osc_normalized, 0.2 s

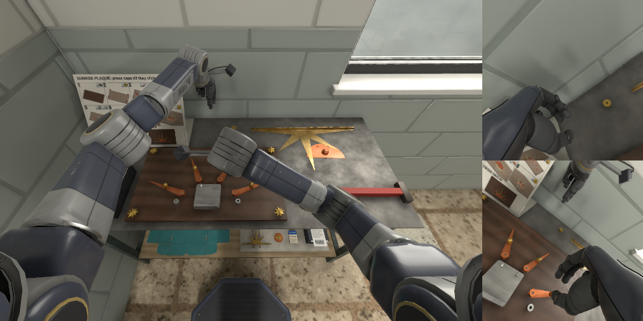R 438 31 210, 0 0 -100, 100 -1 0, 19, tips 15 30 124, 24 64 125, 6 63 125, -10 41 66, -21 39 60. L 756 119 197, -7 0 -100, -100 0 7, 19, tips 15 -30 124, 24 -64 126, 7 -64 126, -10 -40 66, -21 -39 60. Base. Head 0 53. Camera 109 1 680, 60 0 -80, 0 -100 0

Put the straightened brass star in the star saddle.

[-0.001, 0.014, 0.000, 0.000, 0.000, 0.000, 0.60, 0.000, 0.000, 0.000, 0.000, 0.000, 0.000, 0.000, 0.000, 0.000, 0.000, 0.000, 0.000, 0.000, 0.000, 0.000, -0.002, 0.014, -0.001, 0.000, 0.000, 0.000, 0.61, 0.000, 0.000, 0.000, 0.000, 0.000, 0.000, 0.000, 0.000, 0.000, 0.000, 0.000, 0.000, 0.000, 0.000, 0.000, 0.014, -0.076, 0.001, 0.000, 0.000]
